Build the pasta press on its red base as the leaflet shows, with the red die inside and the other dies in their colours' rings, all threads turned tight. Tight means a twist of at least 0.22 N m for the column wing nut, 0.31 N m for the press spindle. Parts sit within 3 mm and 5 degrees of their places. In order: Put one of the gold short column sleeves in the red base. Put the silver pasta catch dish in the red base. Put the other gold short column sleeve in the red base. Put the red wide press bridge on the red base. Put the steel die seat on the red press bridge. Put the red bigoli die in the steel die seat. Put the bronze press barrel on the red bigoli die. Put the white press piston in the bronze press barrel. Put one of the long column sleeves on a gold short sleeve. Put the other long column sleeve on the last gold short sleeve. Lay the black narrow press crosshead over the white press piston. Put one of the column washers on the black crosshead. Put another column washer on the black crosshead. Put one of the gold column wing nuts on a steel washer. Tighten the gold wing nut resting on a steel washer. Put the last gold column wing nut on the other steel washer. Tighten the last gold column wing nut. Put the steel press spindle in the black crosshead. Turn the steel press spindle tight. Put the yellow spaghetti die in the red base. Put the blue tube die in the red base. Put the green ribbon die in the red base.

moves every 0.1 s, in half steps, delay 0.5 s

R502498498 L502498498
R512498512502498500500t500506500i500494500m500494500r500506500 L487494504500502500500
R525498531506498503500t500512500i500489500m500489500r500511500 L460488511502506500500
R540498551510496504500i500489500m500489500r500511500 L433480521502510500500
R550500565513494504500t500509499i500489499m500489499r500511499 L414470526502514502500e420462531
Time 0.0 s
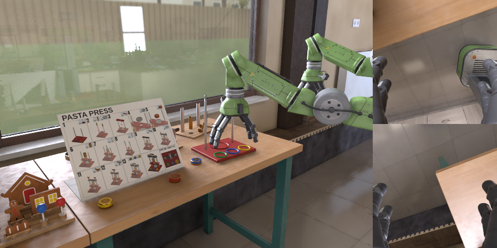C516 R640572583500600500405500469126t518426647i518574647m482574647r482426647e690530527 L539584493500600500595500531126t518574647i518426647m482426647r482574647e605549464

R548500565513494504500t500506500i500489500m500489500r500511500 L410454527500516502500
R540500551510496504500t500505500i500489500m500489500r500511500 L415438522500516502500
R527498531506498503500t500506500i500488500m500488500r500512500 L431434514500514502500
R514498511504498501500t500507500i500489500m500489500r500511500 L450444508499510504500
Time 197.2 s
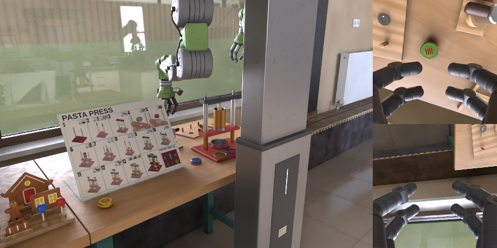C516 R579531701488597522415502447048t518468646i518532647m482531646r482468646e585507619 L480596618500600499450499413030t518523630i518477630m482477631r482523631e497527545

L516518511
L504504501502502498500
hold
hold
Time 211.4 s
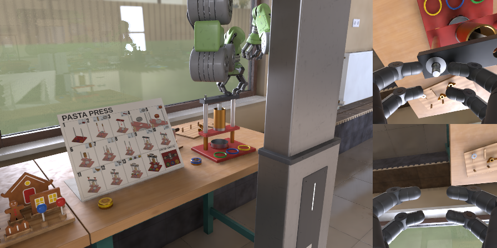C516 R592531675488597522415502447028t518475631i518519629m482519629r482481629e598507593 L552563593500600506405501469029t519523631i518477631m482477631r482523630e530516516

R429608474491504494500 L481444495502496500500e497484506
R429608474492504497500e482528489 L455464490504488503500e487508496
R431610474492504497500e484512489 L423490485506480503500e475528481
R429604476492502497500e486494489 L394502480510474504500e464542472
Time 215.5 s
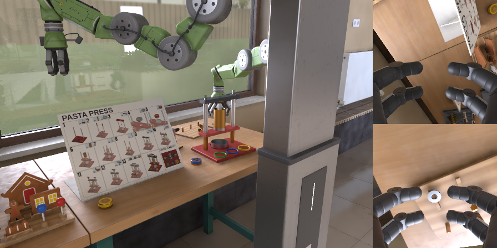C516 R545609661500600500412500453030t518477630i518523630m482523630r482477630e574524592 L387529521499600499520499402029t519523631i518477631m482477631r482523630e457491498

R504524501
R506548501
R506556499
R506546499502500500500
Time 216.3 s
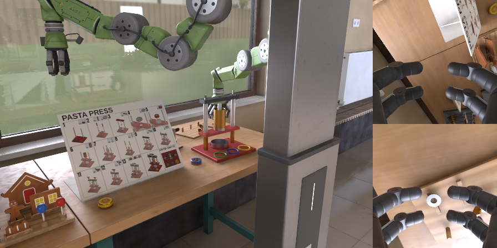C516 R545616661500600499412500453030t518477630i518523630m482523630r482477630e573526594 L387529521499600499520499402029t519523631i518477631m482477631r482523630e457491498

hold
hold
Rt500504500i500498500m500497500r500502500
Rt500506500i500495500m500495500r500505500
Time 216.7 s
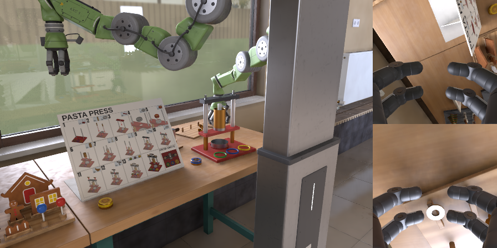C516 R545622661500600500412500453030t518477630i518523630m482523630r482477630e573528595 L387530521499600499520499402029t519523631i518477631m482477631r482523630e457491498

hold
Ri500495500m500495500r500505500
Rt500502500i500495500m500498500r500502500
Rm500501500r500499500
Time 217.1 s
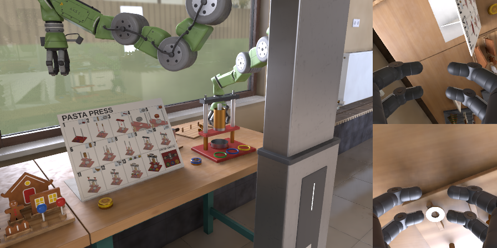C516 R545622661500600500412500453029t518478630i518523630m482523630r482477630e573527595 L387529521499600499520499402029t519523631i518477631m482477631r482523630e457491498

Rt500502500m500501500r500499500
Rt500499500m500497499r500503499
Rt500501498i500496498m500493497r500507497
Rt500502498i500494497m500490496r500510496
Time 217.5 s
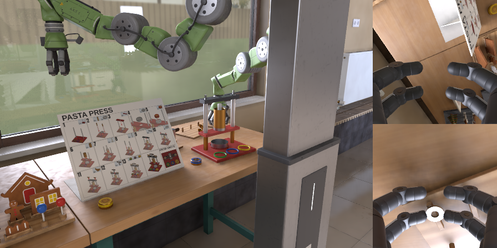C516 R545622661500600500412500453018t518483630i518517630m482519631r482481631e573527595 L387529521499600499520499402029t519523631i518477631m482477631r482523630e457491498

Rt500503498i500494497m500491496
Rt500499500i500500499m500495498r500505498
Rt500499500
Ri500502501
hold
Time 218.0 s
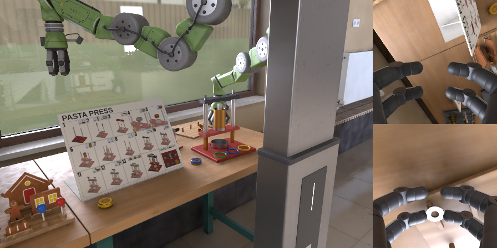C516 R545622661500600500412500453013t518484630i518514629m482518630r482482630e573527595 L387529521499600499520499402029t519523631i518477631m482477631r482523630e457491498

hold
hold
hold
hold
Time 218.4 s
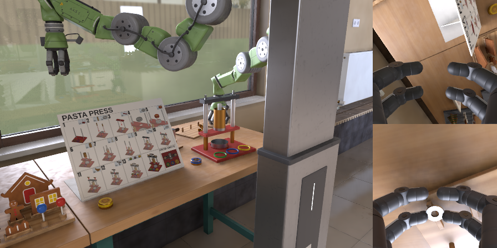C516 R545622661500600500412500453011t518485629i518512628m482517630r482482630e573527595 L387529521499600499520499402029t519523631i518477631m482477631r482523630e457491498

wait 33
R497478491
R491452480
R476426461r500505498
R464412439
R454402423
R451400419
R451404419
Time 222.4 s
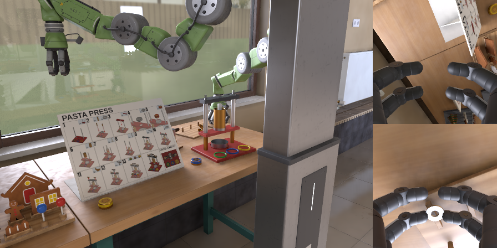C516 R544618659500600500412500453011t518485629i518512628m482517630r482482630e573528592 L387530521499600498520499402029t519523631i518477631m482477631r482523630e457491498

R454410425
R465428441 L504498503
R477448459
R490472478
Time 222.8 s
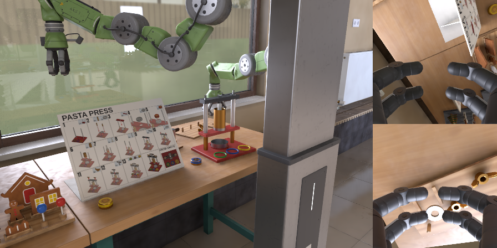C516 R536599645500600501412500453011t518485629i518512628m482517630r482482630e574528577 L387529521499600499520499402029t519523631i518477631m482477631r482523630e457491498

hold
hold
hold
hold
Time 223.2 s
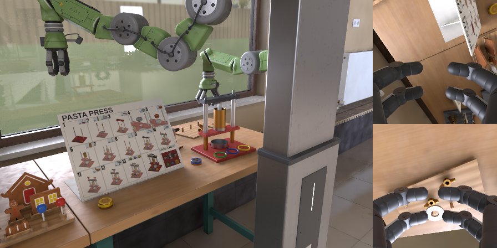C516 R528584633500600501412501453011t518485629i518512628m482517630r482482630e573525569 L387530521499600499520499402029t519523631i518477631m482477631r482523630e457491498

B499499500
B494493500
B486482500
B476470500
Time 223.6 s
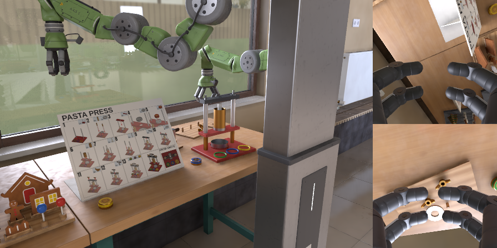C516 R527583632500600500412500453011t518485629i518512628m482517630r482482630e573524569 L387529521499600499520499402029t519523631i518477631m482477631r482523630e457491498

B469460499
B464454499
B464454499
B468459500
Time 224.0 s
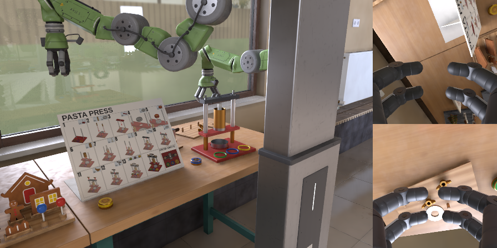C516 R529583632501600500412501453011t518485629i518512628m482517630r482482630e577524569 L389531521500600499520499402029t519523631i518477631m482477631r482523630e461491498

B476469499
B485481500
hold
R486500498
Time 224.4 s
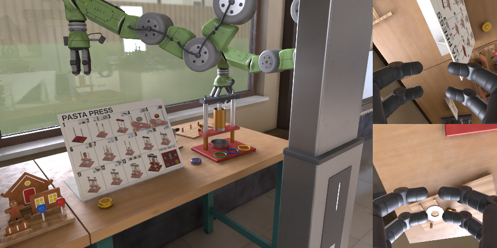C516 R555583631500600500411500454011t518485629i518512628m482517630r482482630e600524568 L415529521499600499520499402029t519523631i518477631m482477631r482523630e484491498

hold
hold
hold
hold
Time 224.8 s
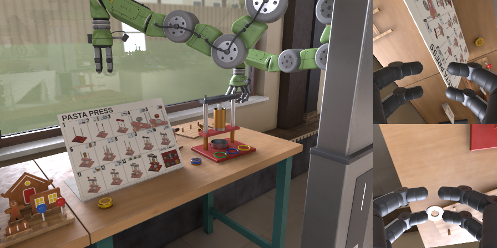C516 R567583631500600500411500453011t518485629i518512628m482517630r482482630e611524569 L427529521499600498520499402029t519523631i518477631m482477631r482523630e495491498

hold
hold
hold
hold
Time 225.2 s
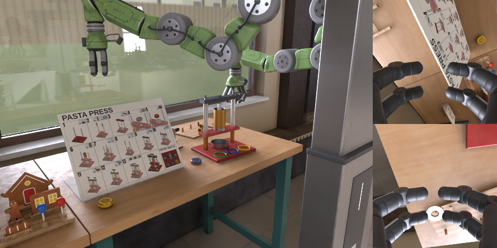C516 R563583631501600500411501453011t518485629i518512628m482517630r482482630e610524568 L423530521499600499520499402029t519523631i518477631m482477631r482523630e495491498

hold
hold
hold
hold
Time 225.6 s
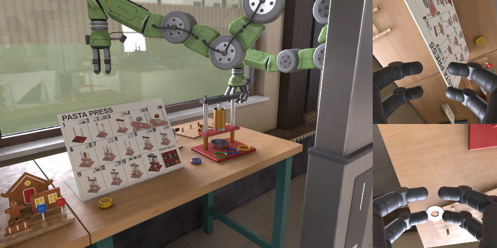C516 R565583631500600500411500454011t518485629i518512628m482517630r482482630e610524569 L425529521499600499520499402029t519523631i518477631m482477631r482523630e495491498

hold
hold
hold
R487482484
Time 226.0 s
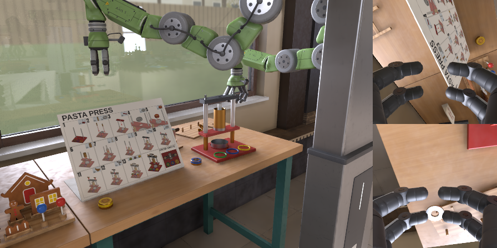C516 R565583631500600500411500453011t518485629i518512628m482517630r482482630e610524568 L424530521499600499520499402029t519523631i518477631m482477631r482523630e495491498

R470462462
R449442443
R437430428
R428422421
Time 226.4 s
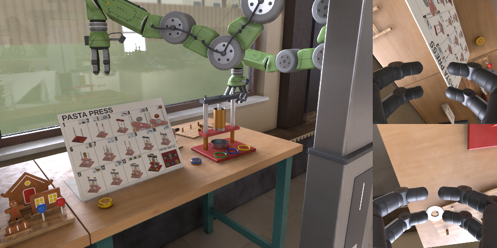C516 R565583631500600500411500454011t518485629i518512628m482517630r482482630e610524569 L425530521499600499520499402029t519523631i518477631m482477631r482523630e495491498

R425422418
R423426414
R426434408
R432446397e469468468 Le498502502
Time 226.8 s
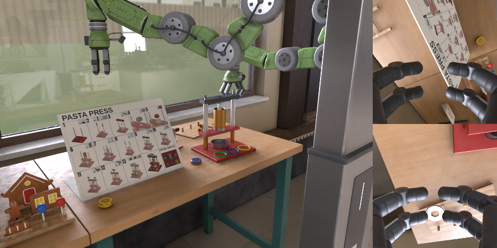C516 R555573621500600501411500454011t518485629i518512628m482517630r482482630e607521565 L425529521499600499520499402029t519523631i518477631m482477631r482523630e495491498

R440460386
R450476378
R459492373
R465502382
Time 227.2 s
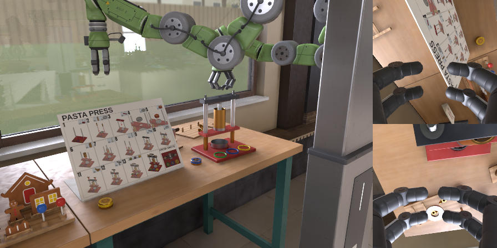C516 R539558604500600501411501454011t518485629i518512628m482517630r482482630e600514560 L424530521499600499520499402029t519523631i518477631m482477631r482523630e495491498

R472510402
R482516430
R489518456
R497514479
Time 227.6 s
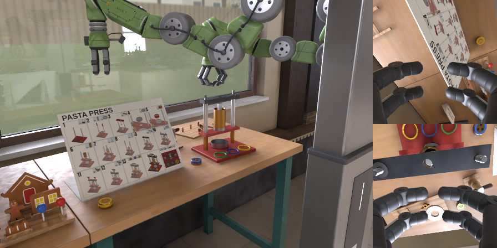C516 R527552579500600501411501454011t518485629i518512628m482517630r482482630e596511551 L425530521499600499520499402029t519523631i518477631m482477631r482523630e495491498

hold
hold
hold
hold
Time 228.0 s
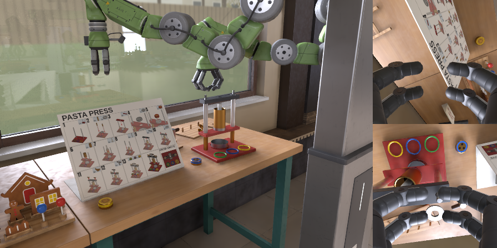C516 R522555563501600501411501454011t518485629i518512628m482517630r482482630e594515546 L424530521499600499520499402029t519523631i518477631m482477631r482523630e495491498

R502498498
R502502498
R504508499496500499500
R506512501
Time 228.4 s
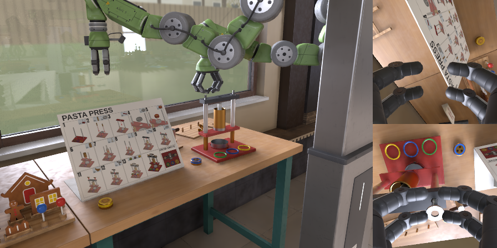C516 R522556563500600500411500454011t518485629i518512628m482517630r482482630e594515545 L425529521499600499520499402029t519523631i518477631m482477631r482523630e495491498

R506514501
R504516499
R504516499
R504518499
R504520499
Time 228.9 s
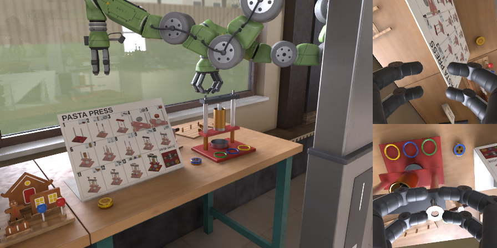C516 R522557562501600499411500454011t518485629i518512628m482517630r482482630e594516546 L424530521499600499520499402029t519523631i518477631m482477631r482523630e495491498

R502514498
R504506499
R504500499
hold
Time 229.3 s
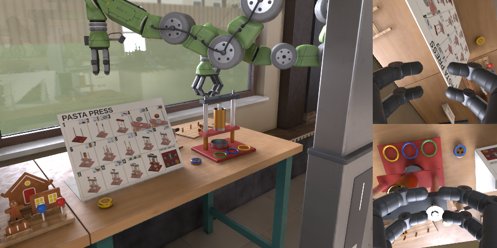C516 R522561562501600499411500453011t518485629i518512628m482517630r482482630e595519546 L425530521499600499520499402029t519523631i518477631m482477631r482523630e495491498

hold
Rt500499500i500501500m500496498r500504498
Rt500496501i500505501m500500499r500500499
Rt500494502i500509502m500504500r500496500
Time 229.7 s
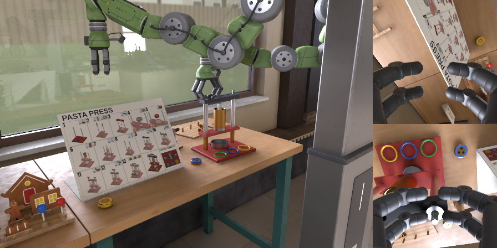C516 R522563562501600498411500454011t518485629i518512628m482517630r482482630e595520546 L424530521499600499520499402029t519523631i518477631m482477631r482523630e495491498

Rt500493502i500510502m500505501r500495501
Rm500505501r500495501
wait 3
R502488500
R502470498
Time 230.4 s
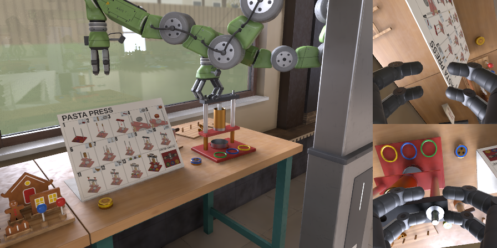C516 R522563562501600498411500454026t518478631i518520630m482521630r482479630e595520546 L425530521499600499520499402029t519523631i518477631m482477631r482523630e495491498

R504452499
R504444499
R504446501
R502452500
R502466500
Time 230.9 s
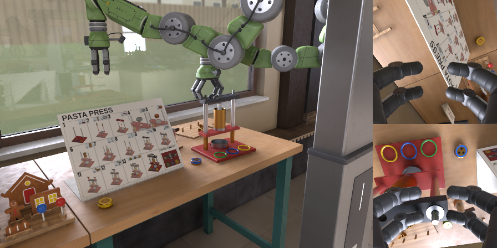C516 R522562562501600499411500454030t518477631i518523630m482523631r482477631e595518546 L424530521499600499520499402029t519523631i518477631m482477631r482523630e495491498

hold
hold
R504498499
hold
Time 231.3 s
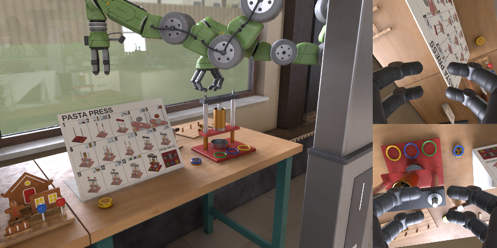C516 R522551562500600499411500454030t518477631i518523630m482523631r482477631e594511546 L425529521499600499520499402029t519523631i518477631m482477631r482523630e495491498

hold
hold
hold
R504498503
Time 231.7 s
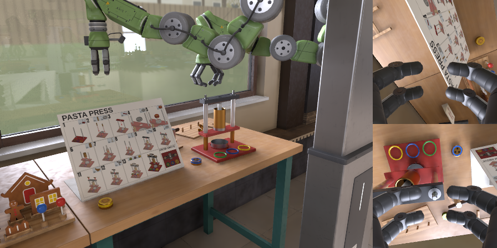C516 R522548562501600499411500454030t518477631i518523630m482523631r482477631e593510546 L424530521499600499520499402029t519523631i518477631m482477631r482523630e495491498

hold
hold
R504500499
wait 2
Rt500495506i500506506m500506506r500494506
Rt500483513i500522515m500522515r500479515
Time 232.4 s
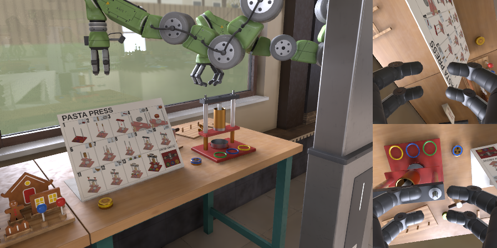C516 R522548563501600498411500454030t518477631i518523630m482523631r482477631e593510546 L425530521499600499520499402029t519523631i518477631m482477631r482523630e495491498

Rt500465516i500540516m500540516r500461516
Rt500457510i500544510m500544510r500457510
Rr500469502
Rt500482499i500515499r500484499
Rm500504499r500495499
hold
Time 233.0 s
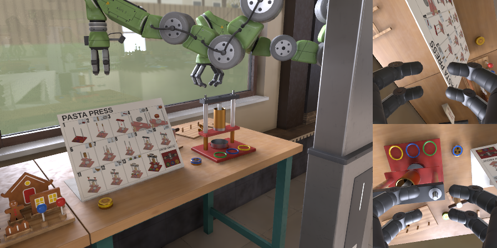C516 R522548563501600498411500454053t518466640i518535641m482535641r482465641e593510546 L425530521499600499520499402029t519523631i518477631m482477631r482523630e495491498

R504498503500498500500t500505500i500498500m500498500r500503500
R497498520500486500500t500511500i500492500m500492500r500508500
R491498541500474500500t500512500i500489500m500489500r500512500
R483500566500458502500t500510499i500489499m500490499r500511499
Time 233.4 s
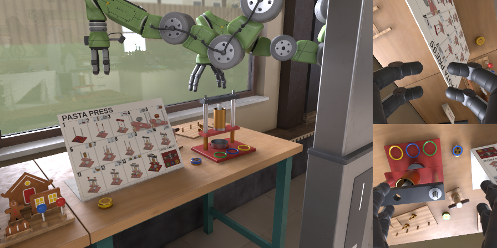C516 R522548563501600498411500454126t518427647i518574647m482573647r482426647e593510546 L425530521499600499520499402029t519523631i518477631m482477631r482523630e495491498

R478500583500448502500t500506499i500490499m500490499r500511499
R477498589500444502500t500505500i500489500m500489500r500511500
R477498585500446502500t500504500i500488500m500488500r500512500
R483498566502458502500t500505500i500488500m500488500r500513500
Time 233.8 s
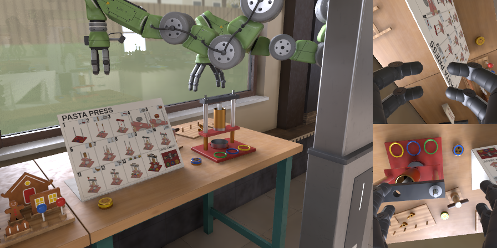C516 R521548567501600499416500446114t518436647i518566647m482566647r482434647e592509548 L425529521499600499520499402029t519523631i518477631m482477631r482523630e495491498

R490498545502472502500t500507500i500488500m500488500r500512500
R498498522502484502500t500508500i500488500m500488500r500512500
Rt500509500i500488500m500488500r500512500
Rt500509500i500488500m500488500r500512500
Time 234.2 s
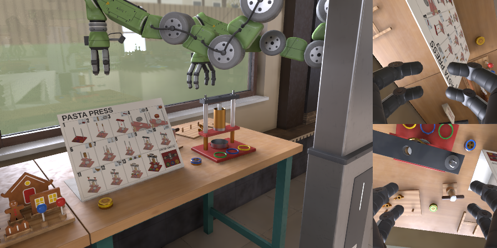C516 R516549584501600498442499419094t518443647i518553647m482553647r482448647e585504556 L424530521499600499520499402029t519523631i518477631m482477631r482523630e495491498

Rt500509500i500488500m500488500r500512500
Rt500509500i500488500m500488500r500512500
Rt500512500i500495500m500495500r500505500
Rt500512500i500495500m500495500r500505500
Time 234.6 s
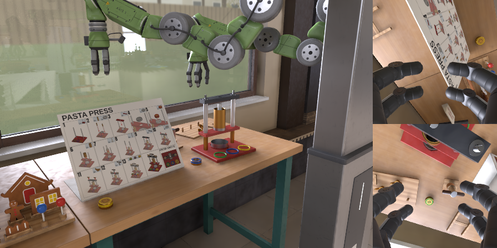C516 R514549590501600498454499411071t518452647i518539647m482539647r482462646e583502560 L424530521499600499520499402029t519523631i518477631m482477631r482523630e495491498

Rt500512500i500497500m500496500
Rt500501499i500494499m500494499r500505499
Rt500504498i500489497m500489497r500510497
Rt500503500i500499500m500499500r500500501
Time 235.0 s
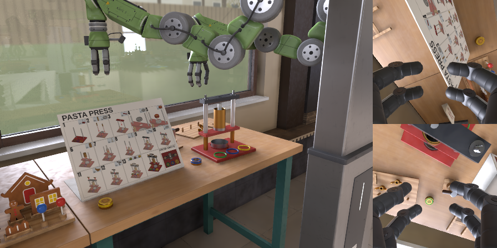C516 R514549590500600499454499411046t518464647i518526647m482527647r482475647e583502560 L425530521499600499520499402029t519523631i518477631m482477631r482523630e495491498

Rt500504500i500498500m500498500r500502500 B503501500
Rt500506499i500495499m500495499r500505499 B512504501
Rt500501501i500503501m500503501r500497501 B523509502
Rt500500501r500496501 B534513504
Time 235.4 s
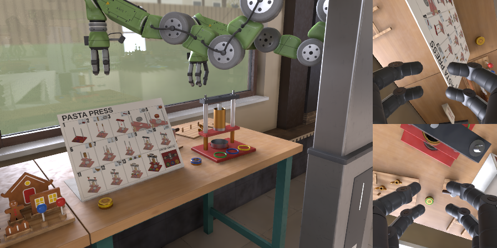C516 R514549590500600499454499411033t518472646i518521646m482521646r482479646e583503560 L425530521499600499520499402029t519523631i518477631m482477631r482523630e495491498

B541516504
B545517505
B544517504
Rm500501500r500499500 B538515504
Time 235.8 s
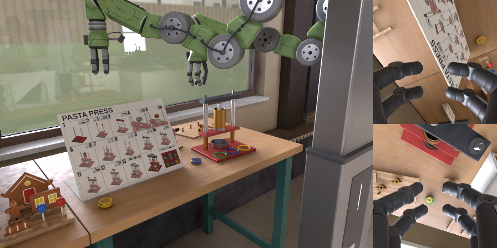C516 R511548591500600499454499411022t518478645i518517645m482517645r482483645e578502562 L422528522498600499521499402029t519523631i518477631m482477631r482523630e491491500

B529511503
B518507502
hold
hold
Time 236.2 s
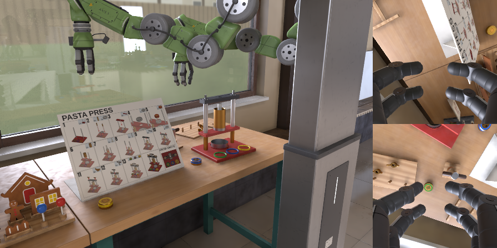C516 R491549602501600498455499411029t518477647i518522647m482522647r482478647e561502572 L403530531500600498522498402029t519523631i518477631m482477631r482523630e474491509

hold
hold
hold
hold
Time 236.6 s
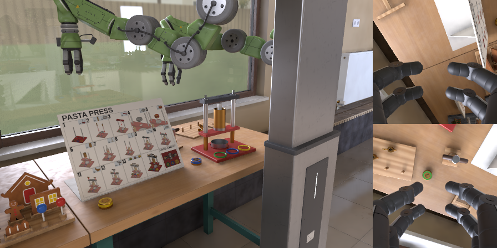C516 R483549606501600498456499410030t518477647i518522647m482523647r482477647e554503576 L395530534499600498522499403029t519523631i518477631m482477631r482523630e468491512

hold
hold
hold
R520512514500488500500
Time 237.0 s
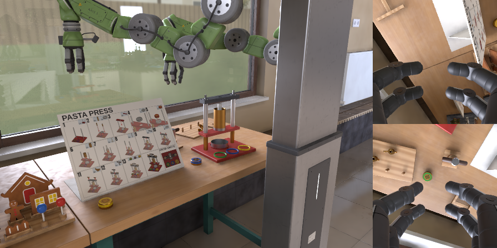C516 R485548605500600499456499410030t518477647i518522647m482523647r482477647e554502576 L397529533499600499522499403029t519523631i518477631m482477631r482523630e467491512

R531532534500474500500 L506496499
R542554554500460500500
R549566567500452502500
R556576577500446502500
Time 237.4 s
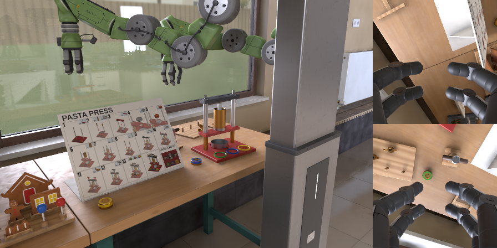C516 R484549605501600499456499410030t518477647i518522647m482523647r482477647e554503576 L396530534499600498522499403029t519523631i518477631m482477631r482523630e467491512

R559578579502442502500
R562578578502442500500
R560578575502442502500
R558580575502442502500
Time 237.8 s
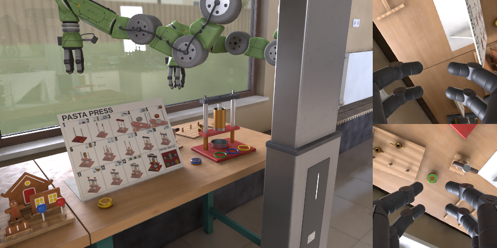C516 R491558615501600498479499402030t518477647i518522647m482523647r482477647e558507579 L396530534499600499522499403029t519523631i518477631m482477631r482523630e467491513

R558582575502440502500
R558580577502440500500
R556580575502442502500
R553578570502446502500
